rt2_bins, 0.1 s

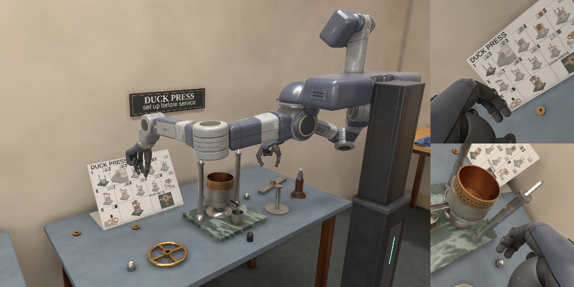R 402 -50 246, -4 -3 -100, 85 52 -5, 50, tips 15 14 124, 24 79 125, 7 79 125, -10 40 66, -22 39 60. L 531 504 294, 0 0 -100, -100 -5 0, 23, tips 15 -28 124, 24 -66 125, 7 -66 125, -10 -40 66, -22 -39 59. Base. Camera -512 1008 740, 74 -61 -28, -63 -78 2

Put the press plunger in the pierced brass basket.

0 125 116 114 130 126 126 122 128 128 128 128 128 128 128 128 128 128 128 128 128 128 128 128 128 128 128 128 128 195 128 128 128 128 128 128 128 128 128 128 128 128 128 128 128 128 128 128
